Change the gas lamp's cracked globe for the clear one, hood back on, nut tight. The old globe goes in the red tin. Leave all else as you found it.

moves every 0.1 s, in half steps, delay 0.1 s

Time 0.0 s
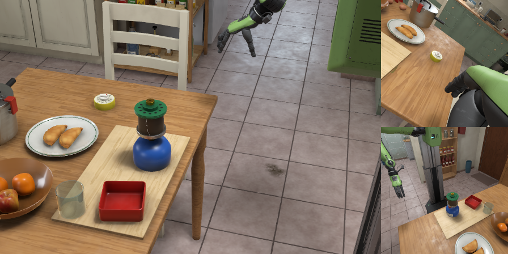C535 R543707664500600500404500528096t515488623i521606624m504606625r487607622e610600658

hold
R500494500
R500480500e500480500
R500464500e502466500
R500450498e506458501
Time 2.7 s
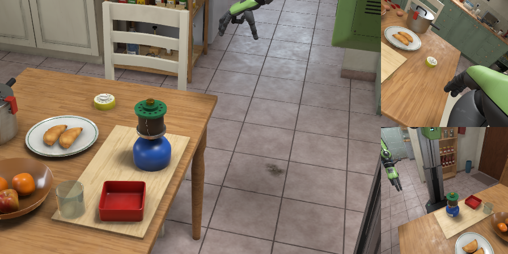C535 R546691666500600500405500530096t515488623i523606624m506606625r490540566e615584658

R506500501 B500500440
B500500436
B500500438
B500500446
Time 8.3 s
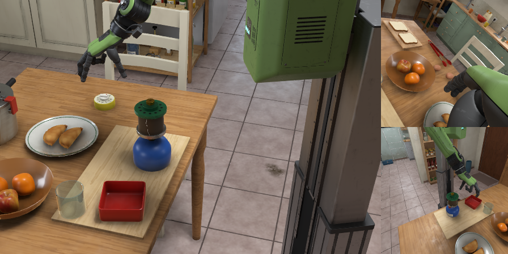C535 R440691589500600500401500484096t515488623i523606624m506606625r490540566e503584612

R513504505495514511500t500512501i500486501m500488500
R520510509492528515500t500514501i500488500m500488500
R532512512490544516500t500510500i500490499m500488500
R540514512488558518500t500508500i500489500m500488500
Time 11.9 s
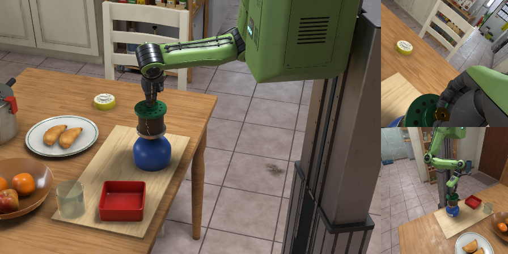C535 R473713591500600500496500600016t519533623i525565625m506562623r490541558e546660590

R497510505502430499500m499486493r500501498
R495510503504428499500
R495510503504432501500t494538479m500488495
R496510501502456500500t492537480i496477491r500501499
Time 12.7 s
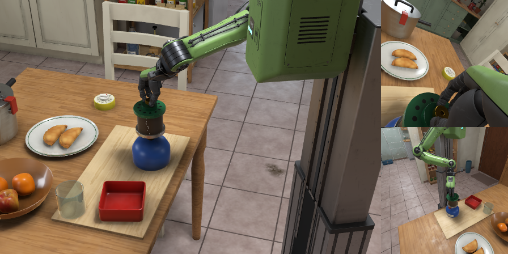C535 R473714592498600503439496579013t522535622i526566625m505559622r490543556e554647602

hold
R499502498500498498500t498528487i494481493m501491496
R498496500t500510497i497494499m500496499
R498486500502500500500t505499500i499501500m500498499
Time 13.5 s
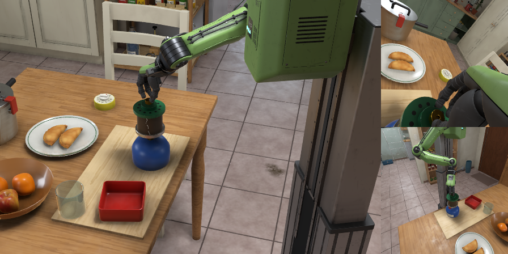C535 R473709592498600505446495584016t520533622i527567625m505561623r490543556e552649601

R496496501496574501500t496491502i498505500m501508502r500497506
R496500501496574501500t496491502m501509502r500498508
R498502500498564501500t497495501i498501500
R502502500500546502500r500500504
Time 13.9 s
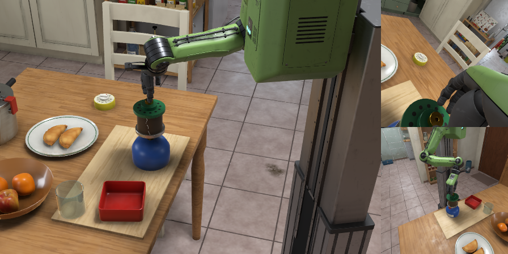C535 R472709592499600502493498600033t517523624i525572625m505570625r490540563e543660590

R501502502500528502500m501501500
R501500502500512500500t499499500r500500502
R500498500500504500500
R500500500
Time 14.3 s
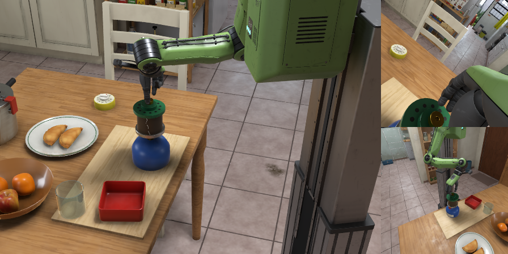C535 R472709592499600502512498599036t516521624i524573625m506572625r490540566e541662588

hold
Rt500501500
R500508502i500499500
R499518504498500500500t500503500i500496500m500497500
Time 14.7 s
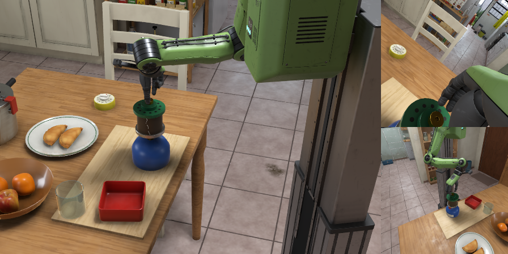C535 R472709592499600502512498599035t515522624i524573625m506572625r490540566e541662588

R499520504t500506499i499498500m500498500
R500516500498500500500t501518496i499492499m500492498r500500497
R500510500t500505500i500494500m500494500r500499500
Rt500500501i500496500m500498500r500500501
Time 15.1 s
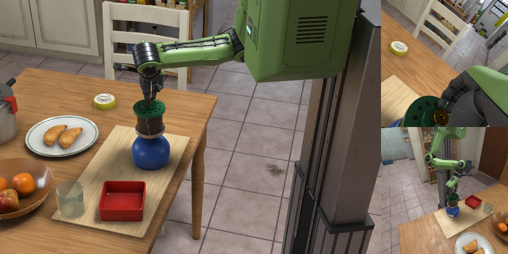C535 R472713592499600501512500599021t516530623i523566625m506565624r490540565e541663587

Rt501515495i499494498m499495498r500500499
Rt504534485i498486495m499487494r500500497
Rt506542478i498482493m499483492r500500497
R500502500500498500500t505539479r500500497
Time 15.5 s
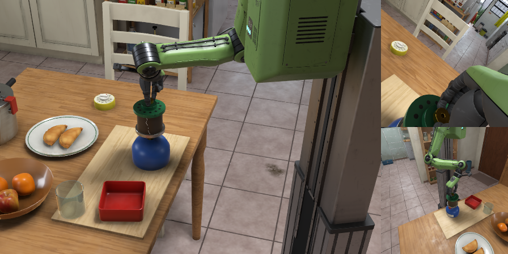C535 R472713593499600501512500599016t516532623i524565624m506563623r490540563e541663587

R500506500500496500500t505541478i497478492m500482492r500500497
R500508502498488500500m500482492
R499508504499468498500r500501497
R497508503500450498500
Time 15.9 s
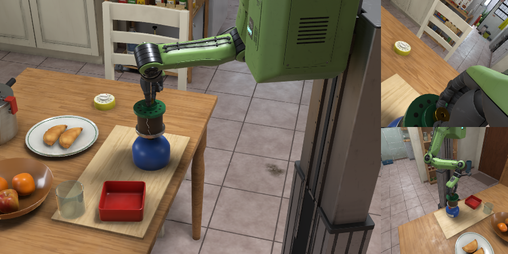C535 R472713592500600500501500600016t516532623i525564625m507563623r490540560e543662589

R497510503500436498500
R497510503502430499500t507542477r500501498
R497510503504428499500
R497510503504434501500
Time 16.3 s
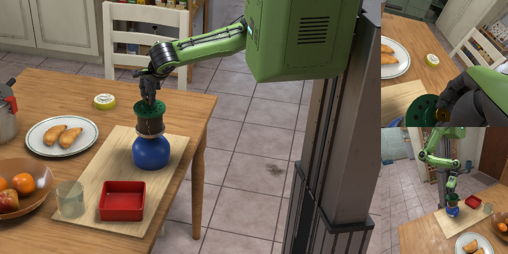C535 R472713592500600503454498589016t514532623i525563624m507563623r490542557e551653598

R497510503502458500500r500501498
hold
hold
R497508503500482500500t506538480i495481493m498482492
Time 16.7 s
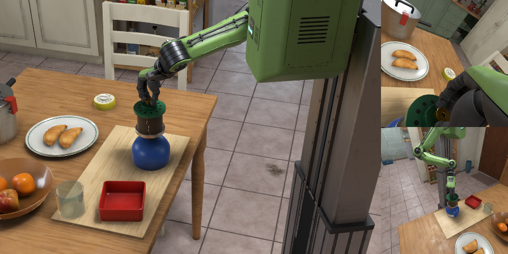C535 R472714592499600504439496579015t515533623i525563625m507564624r490543555e554648602

R497504503501464502500t505531486i496485495m498485494r500501500
R497504505499450504500t504524490i497488496m499489496
R497504505495442505500t503521493i498489497m500491497
R497504503494436501500t502518494i498491497m500493498
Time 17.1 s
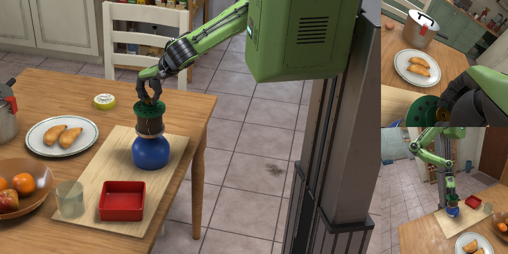C535 R472713593495600502416495554017t515532623i524564625m506563624r490544555e553633612

R496506501495432497500t501516495i498492497m500494498
R494506501498428493500t501515496i499493498
R496506499504424493500t500514496m500495499
R498506500505422495500t500514496i500495499m500496499
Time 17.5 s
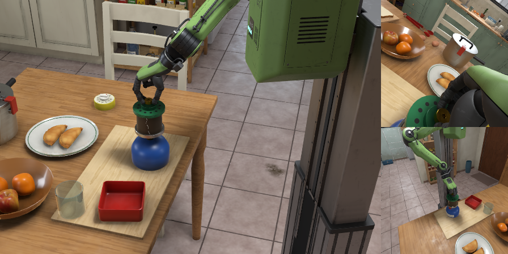C535 R471713593499600499400499506017t515531624i524564625m506563624r490544555e542615620

R500504500506424499500t499513496
R502504500505436503500i499496499
R502504500505454505500t499509497i499498499m500497499
R502504500505474505500t500503500i500499500m500499500
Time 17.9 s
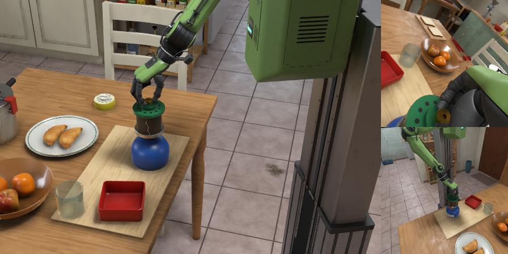C535 R471713593497600503408499461018t516531623i524564625m505564624r490544555e536609621

R500504500502494500500t500499500i500501500m500501500
R500504500497516497500t500498500i500502500m500502500
R500504500493536494500t500496500i500503500m500503500
R500504502495558497500i500504500m500503500
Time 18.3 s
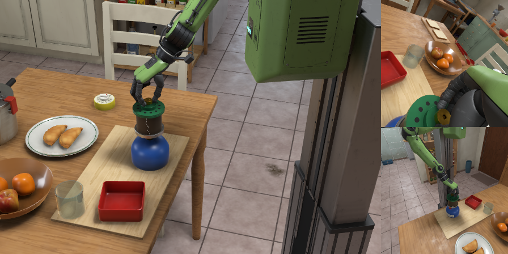C535 R471714592499600502405500470022t514529623i524565624m505566624r490544555e536609621

R501502502494574499500t502497501
R504500501493582504500i500504501
R502500500496582509500t502498501i500503501
R502498499500578508500i500501501
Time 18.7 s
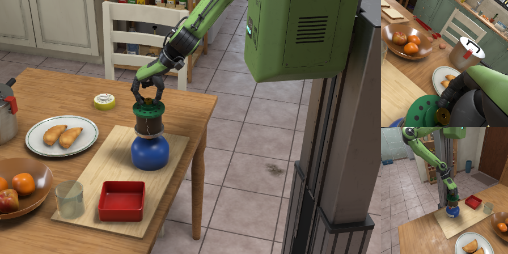C535 R471714593497600498403498526028t516526624i524569625m505568624r490544555e546620618

R502498499505572505500
R499498498506568499500i500499500r500499501
R497498497505568495500t499499500i500500499m500501501r500498505
R495498497501574494500
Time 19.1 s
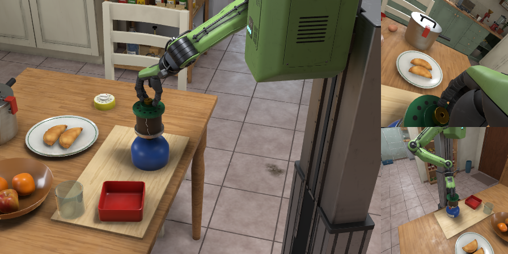C535 R472713593496600503430495571028t516525624i524569625m505568625r490543557e554643606

R496498501497578495500i500501500m501502500r500499505
R499498504495580497500t500499500m501501500r500499505
R501500504496580499500t500499500i500501501r500499505
R501500504498580501500m500501500
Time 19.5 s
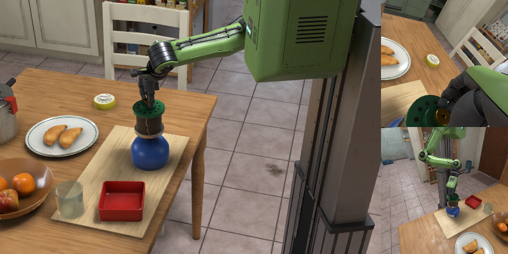C535 R471713592500600500481500598031t515524624i524570625m506570625r490541564e547659592

R501498502501578504500r500499502
R503498503502564509500t500505499i500498499m500498499
R504500501503546511500t501510498i499495499m500495499r500500497
R503500503502524509500t500502500i500496500m500498500r500500501
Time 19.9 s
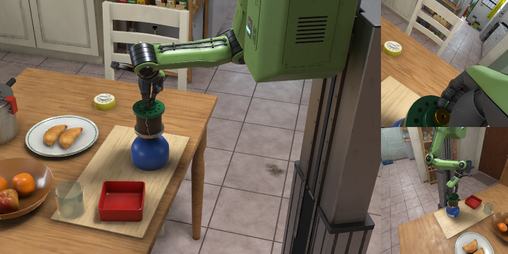C535 R471713592494600502528500596025t515528623i524568625m506568624r490540565e539664585

Ri500497501m500497501r500500501
Rt500496501i501497501m500497501
R500500500500496498500i500497500
R498500500498482491500t500503499m500499499
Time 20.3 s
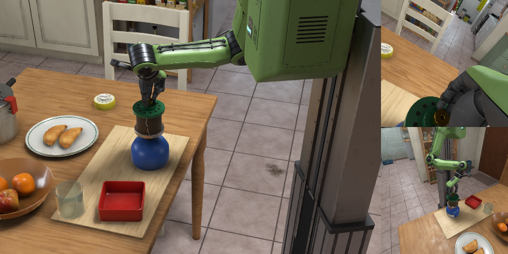C535 R471713593493600502530500595024t515525624i524564626m506565625r490540566e539664585

R498500500498464489500t500510498i499495498m500497498r500501498
R500500500498444491500t501515497i499493498m500495498r500500497
R500498500499430494500t501512498i499494498m500496499
R502498500503424495500t500512497i499494498r500500497
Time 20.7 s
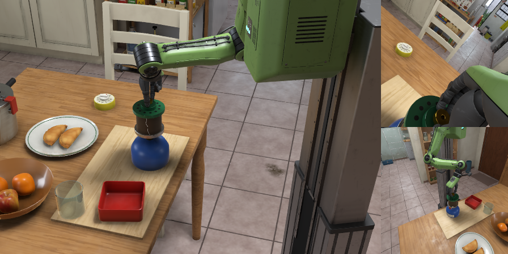C535 R471713593499600500493500600019t516529624i524563625m506563624r490540563e544660590

R502500499505422497500t500512497i499493498m500496499r500500497
R502500499506420501500m500497499
R502500499505422503500r500500497
R502500500503426505500
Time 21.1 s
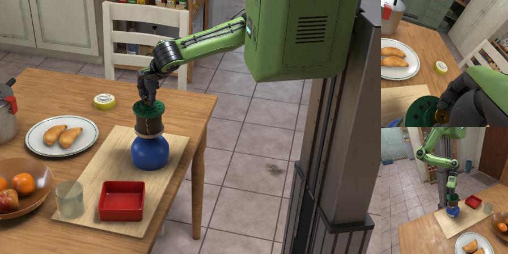C535 R471713593499600504440496580018t516529624i524563625m506563624r490540560e553648602

R502500500499430506500
R502500500493432504500t499512497r500501498
R500500502492434500500
R498502500496430493500
